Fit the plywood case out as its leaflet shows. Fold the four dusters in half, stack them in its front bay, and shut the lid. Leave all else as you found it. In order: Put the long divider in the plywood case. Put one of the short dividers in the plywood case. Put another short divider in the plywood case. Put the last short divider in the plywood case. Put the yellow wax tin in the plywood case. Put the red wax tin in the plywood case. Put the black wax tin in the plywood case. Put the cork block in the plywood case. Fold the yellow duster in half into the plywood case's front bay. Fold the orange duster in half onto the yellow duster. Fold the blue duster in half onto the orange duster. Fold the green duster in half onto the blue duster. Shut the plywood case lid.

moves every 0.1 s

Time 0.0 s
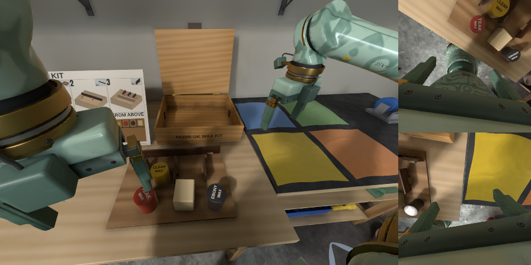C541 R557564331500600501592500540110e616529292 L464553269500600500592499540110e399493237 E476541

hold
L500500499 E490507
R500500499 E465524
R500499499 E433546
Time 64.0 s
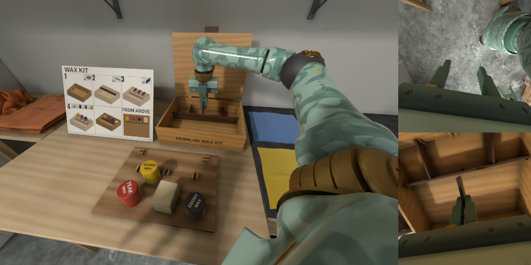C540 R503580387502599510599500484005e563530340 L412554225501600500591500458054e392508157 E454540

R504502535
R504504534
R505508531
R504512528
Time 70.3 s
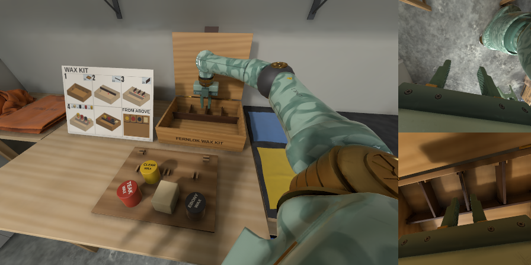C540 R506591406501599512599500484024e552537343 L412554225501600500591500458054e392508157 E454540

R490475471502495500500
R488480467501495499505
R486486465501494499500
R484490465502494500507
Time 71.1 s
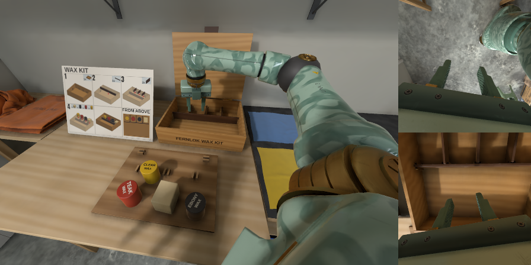C540 R493581379498598521600501507046e563532340 L412554225501600500591500458054e392508157 E454540

R480499463503490501500e498497500
R481499464503490501505e497495500
R481499464503490501500e493496501
R481498463503491501505e492495501
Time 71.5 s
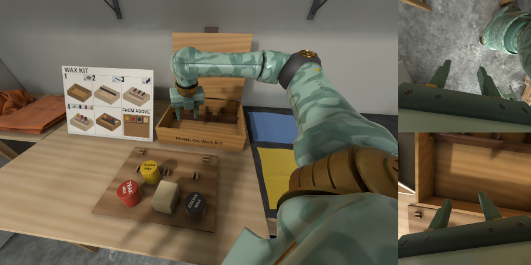C540 R485580363493596526598501522056e561530341 L412554225501600500591500458054e392508157 E454540

R481499464503491501500
R481498464503490501505
R481499464503490501500
R480498465503490501506
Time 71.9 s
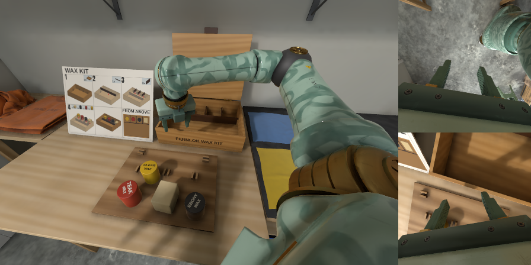C540 R476581347488595530593501536066e555528342 L412555226501600500591500458054e392508157 E454540

R482499466503489501500
R483499468503489502500
R484502468503492502500
R484506466502496501500
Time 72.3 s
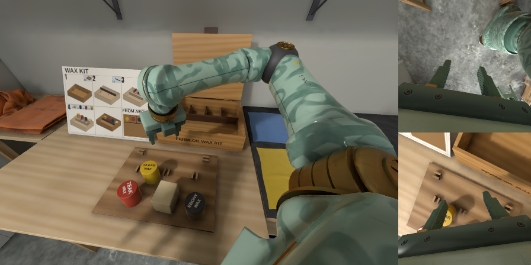C540 R468581333481593532587500549072e546526342 L412555226501600500591500458054e392508157 E454540

R485511465500498500500
R486514466499499500503
R488514470
R490514474
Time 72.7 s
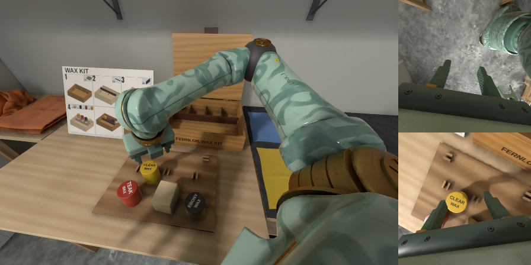C540 R461587319481593532586500551075e532524341 L412555226501600500591500458054e392508157 E454540

R493510482
R496506489500500500500
hold
R500500498
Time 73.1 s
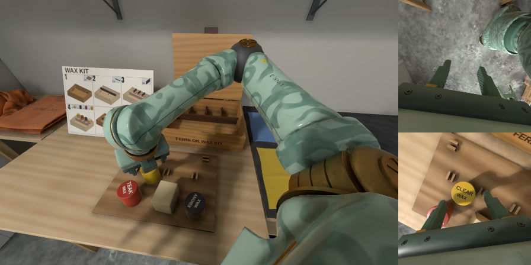C540 R459590313481593532586500550075e525524340 L412555226501600500591500458054e392508157 E454540

hold
hold
hold
R500502501500500500497
R499505502500500500496
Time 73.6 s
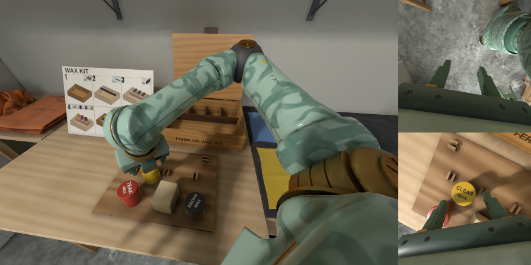C540 R459591313481593532586500550071e525525340 L412555226501600500591500458054e392508157 E454540

R498510504
R497514505
R497516505
R497515505
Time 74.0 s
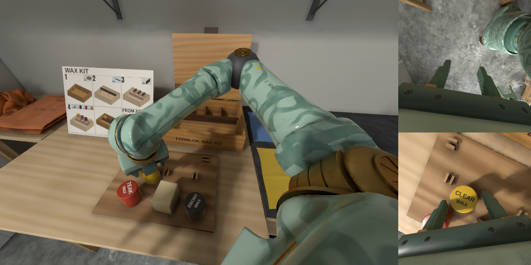C540 R457597316481593532586500550071e525529340 L412555226501600500591500458054e392508157 E454540

R498511504
R499507502
hold
R500500500
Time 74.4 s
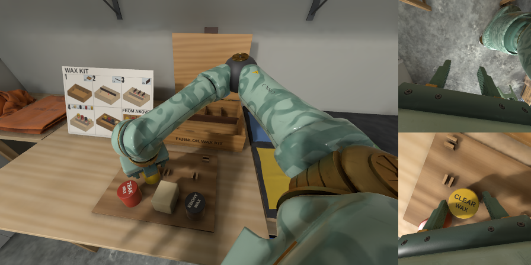C540 R457600317481593532586500550071e524532341 L412555226501600500591500458054e392508157 E454540

R500499500500500500494
hold
R500500500500500500494
hold
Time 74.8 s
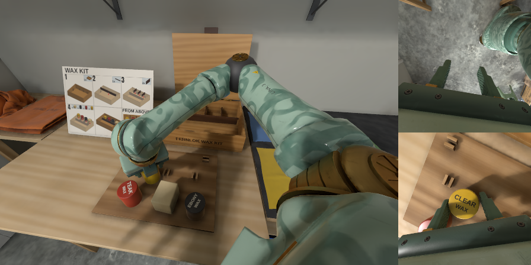C540 R457600317481593532586500550059e524532341 L412555226501600500591500458054e392508157 E454540

R501499499500500500494
R501499499
R500499500500500500494
hold
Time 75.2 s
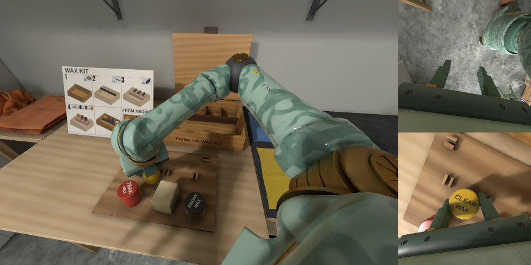C540 R457600317481593532586500550053e524532341 L412555226501600500591500458054e392508157 E454540

hold
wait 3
R501497499500500500504
R501493499
R500488500
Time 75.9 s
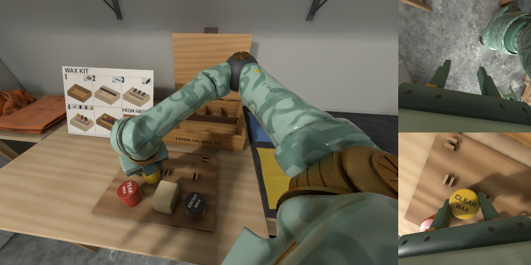C540 R457598316481593532586500551052e524531341 L412555226501600500591500458054e392508157 E454540

R500484500
R500477500
R501473502
R502471509
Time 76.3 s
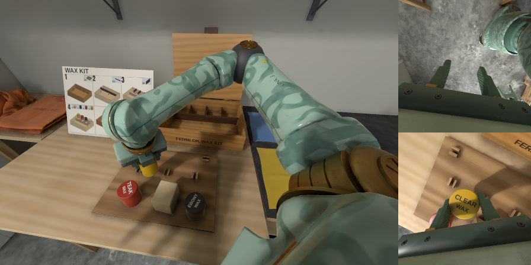C540 R457588317481593532586500551052e526525340 L412555226501600500591500458054e392508157 E454540

R503473516
R505478523
R506483529501500500500
R506486531
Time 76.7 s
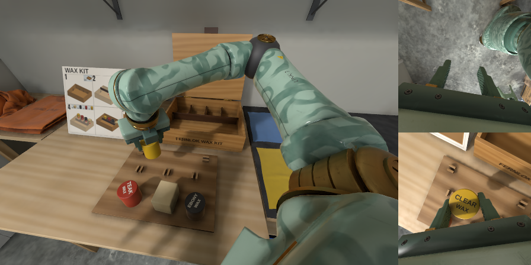C540 R459579328481593532586500551052e534522341 L412555226501600500591500458054e392508157 E454540

R505489531
R506491532
R506493533
R506496533
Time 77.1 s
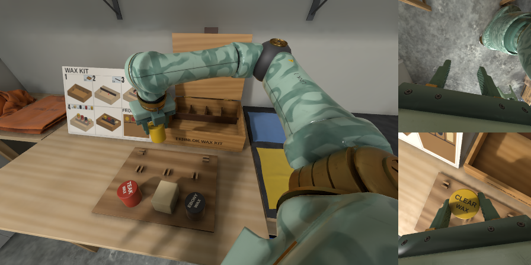C540 R462576343481593532586500551052e542525342 L412555226501600500591500458054e392508157 E454540

R506498533
R507498533
R507499533
R506499533
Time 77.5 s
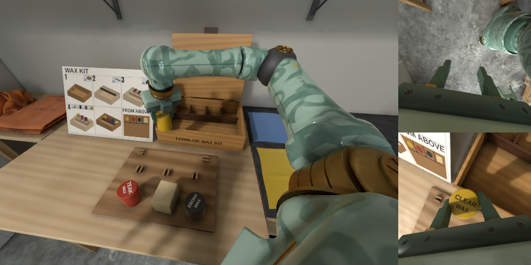C540 R464576357481593532586500551052e547528342 L412555226501600500591500458054e392508157 E454540

R506499533
R506499533
R506499533
R506499533
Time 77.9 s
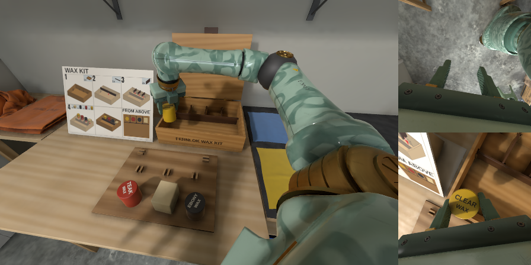C540 R467576372481593532586500551052e549531343 L412555226501600500591500458054e392508157 E454540

R507499533
R507498533
R506499533
R506499533
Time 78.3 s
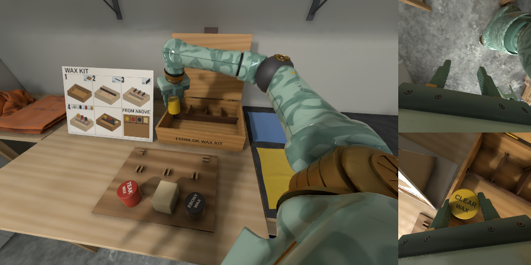C540 R470576387481593532586500551052e548533343 L412555226501600500591500458054e392508157 E454540

R506499533
R506499533
R506501533
R505506532
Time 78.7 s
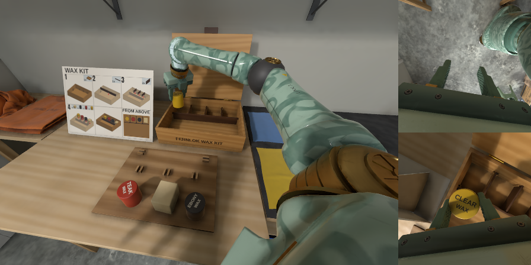C540 R473577402481593532586500551052e543535343 L412555226501600500591500458054e392508157 E454540

R505510531
R505515529
R504518526
R502522517
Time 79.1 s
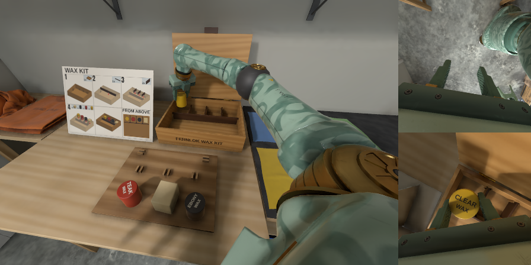C540 R475584414481593532586500551052e535539343 L412555226501600500591500458054e392508157 E454540

R501525508
R500522502
R500517500
R500511500
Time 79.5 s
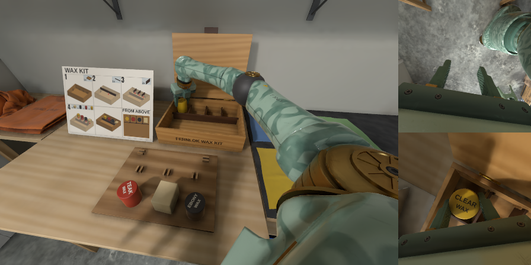C540 R475593415481593532586500551052e534543343 L412555226501600500591500458054e392508157 E454540

R500506500
hold
hold
hold
R501499499
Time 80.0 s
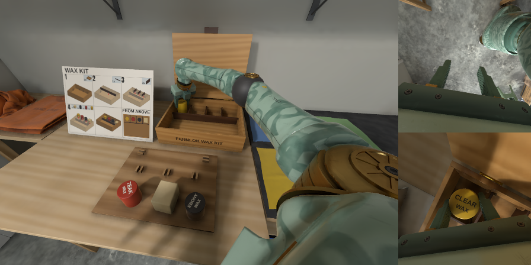C540 R475595415481593532586500551052e533544343 L412555226501600500591500458054e392508157 E454540

hold
hold
R500500499
R500502499
R500503500
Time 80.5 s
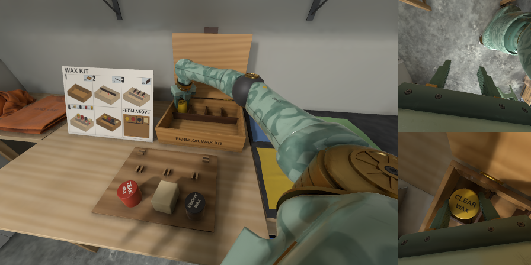C540 R475595415481593532586500551052e534545343 L412555226501600500591500458054e392508157 E454540

R500502500
R501502500
R501503499
R501503499
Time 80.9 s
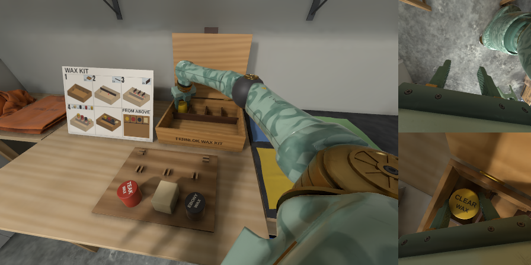C540 R475597415481593532586500551052e534545343 L412555226501600500591500458054e392508157 E454540

R500503500
R500502500
R500502499
R500502499
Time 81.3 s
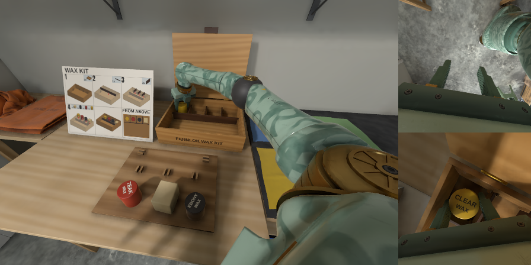C540 R475599415481593532586500551052e533546343 L412555226501600500591500458054e392508157 E454540

R501502499
R501502500
R500499500
hold
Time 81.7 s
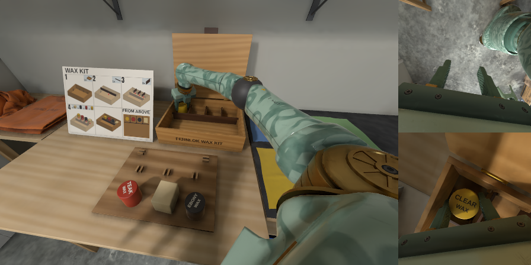C540 R475599416481593532586500551052e533546343 L412555226501600500591500458054e392508157 E454540

hold
hold
hold
hold
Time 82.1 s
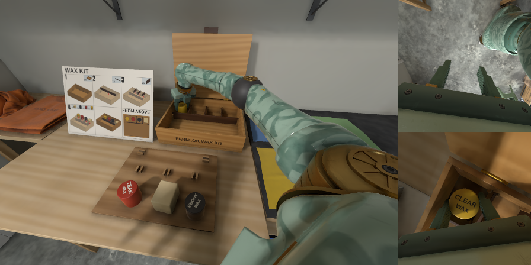C540 R475599416481593532586500551052e533546343 L412555226501600500591500458054e392508157 E454540

R501499500500500500510
R501499500500500500506
hold
hold
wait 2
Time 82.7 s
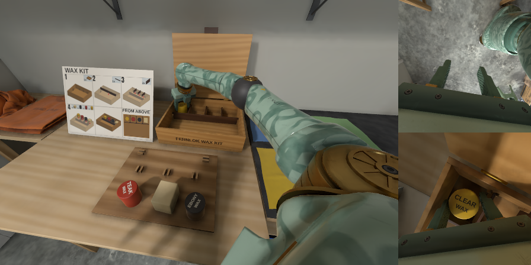C540 R475599416481593532586500551058e533546343 L412555226501600500591500458054e392508157 E454540

R500497499
R500493499
R501486499
R501480498
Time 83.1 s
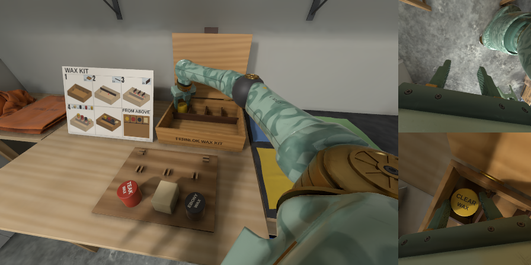C540 R475595415481593532586500551058e534545343 L412555226501600500591500458054e392508157 E454540

R500475494
R499471489
R497474478
R496480467500500500503
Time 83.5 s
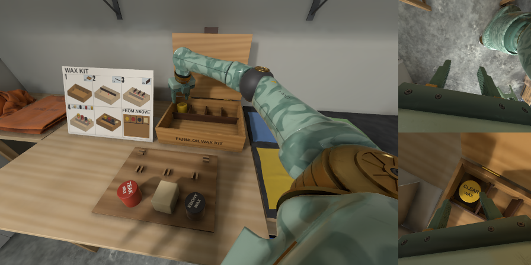C540 R474584408481593533586500551058e539540344 L412555226501600500591500458054e392508157 E454540

R495486461
R493491460
R492496459498500500500
R492499458497500499500e507491499
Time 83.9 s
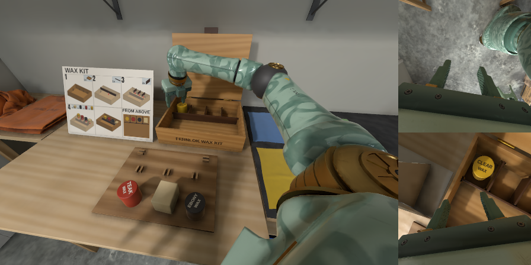C540 R471580391481593532586500550061e547538344 L412555226501600500591499458054e392508157 E454540

R492499458497500498500e503492499
R491500458497500499504e502495499
R491501458497500499500
R491501459498500499503
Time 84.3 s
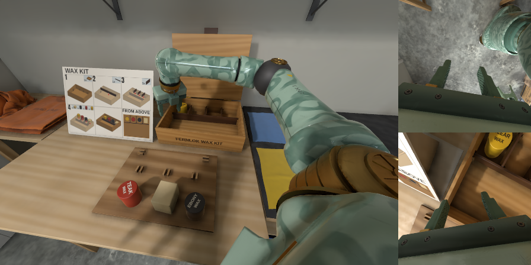C540 R466581373483594529586500550066e547535343 L411555226501600500591500458054e392508157 E454540

R491500458498499499500
R492500458498499499500
R492500458498500499500
R491500459497500499503
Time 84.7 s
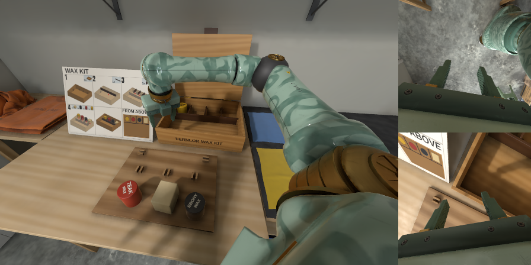C540 R462581355484595527586500551069e545533343 L411555226501600500591500458054e392508157 E454540

R492500459
R492500459498500499500
R492499459498500499500
R492500459498500498500
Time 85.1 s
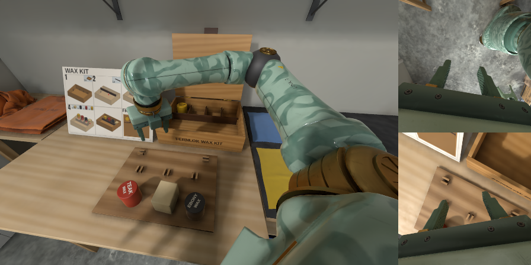C540 R459581337486596525586500551069e538529343 L411555226501600500591500458054e392508157 E454540

R492500460498500499500
R491499460498500499504
R492501459497500499500
R491502459
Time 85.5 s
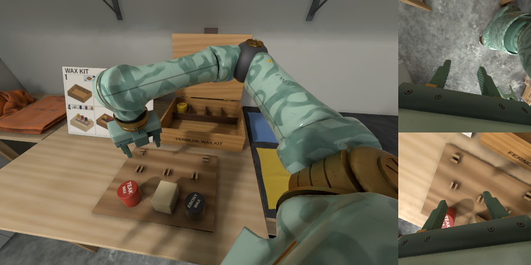C540 R455581319487597522586500550073e528525340 L411555226501600500591500458054e392508157 E454540

R491506460498500499500
R490509462
R490512466
R492513470
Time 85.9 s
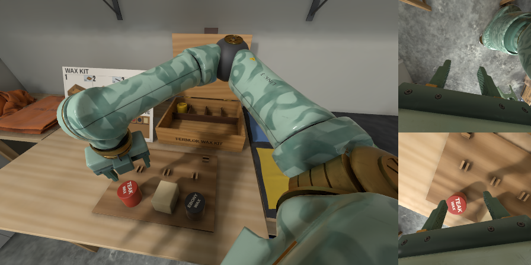C540 R450586304488597521587500550073e516522336 L411555226501600500591500458054e392508157 E454540

R494512475
R495509481
R496506487
R498503492
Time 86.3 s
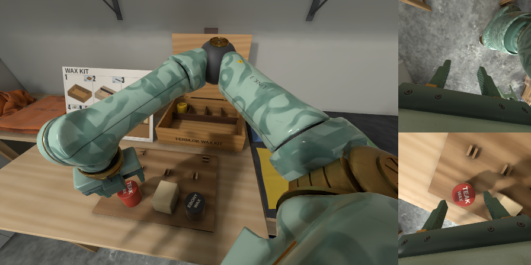C540 R448590296488597521586500550073e508523333 L411555226501600500591500458054e392508157 E454540

R499501496
hold
hold
R500502501
R500505502500499500497
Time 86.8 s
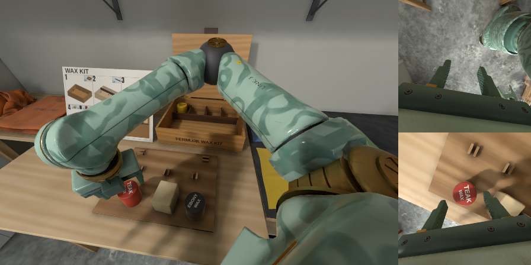C540 R448591296488597521586500550073e507523332 L411555226501600500591500458054e392508157 E454540

R500510503
R499514503
R499515503
R499515503
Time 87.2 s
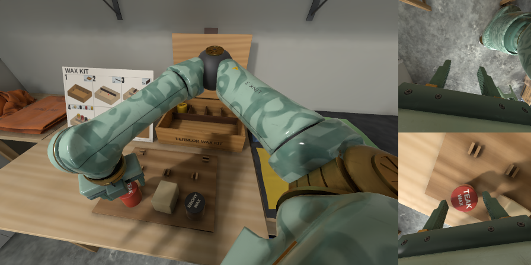C540 R447596297488597521586500551070e507527333 L411555226501600500591500458054e392509157 E454540

R499511502
R499507501
hold
hold
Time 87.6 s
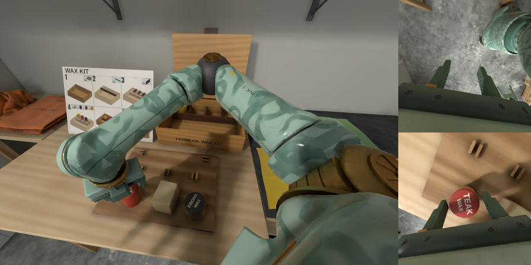C540 R447600298488597521586500551070e506530334 L411555226501600500591500458054e392509157 E454540

R501499500500500501494
hold
R501500500500500500494
R500500500
